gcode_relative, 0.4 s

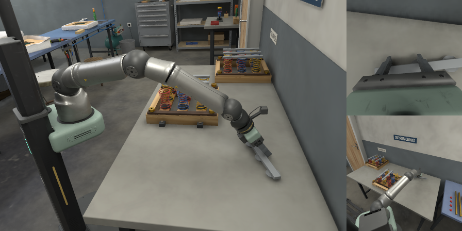R 503 -672 27, 50 -35 -79, -57 -82 0, 70. Base. Camera -252 -1086 628, 54 69 -48, 76 -64 -6

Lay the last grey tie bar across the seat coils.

G91 G1 X-39.9 Y38.4 Z-0.4 A4.2 B6.0 C0.2 S70.2
